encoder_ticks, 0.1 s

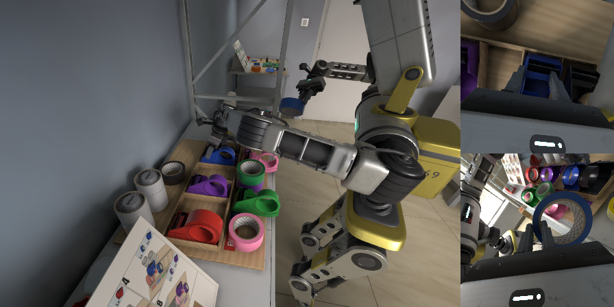R joints 75 102 -68 124 154 -66 -45, 306 -239 260, 11 88 -46, 87 -31 -38, 17. L joints 98 5 -115 61 87 -66 75, 608 46 75, 36 10 -93, 27 -96 0, 49. Torso joints 450. Base. Camera 202 659 605, 36 -72 -59, -89 -45 1
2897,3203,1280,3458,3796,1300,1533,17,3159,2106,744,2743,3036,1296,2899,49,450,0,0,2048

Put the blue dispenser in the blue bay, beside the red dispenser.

2898,3184,1289,3464,3786,1316,1556,0,3175,2105,733,2747,3054,1297,2897,30,451,0,0,2048
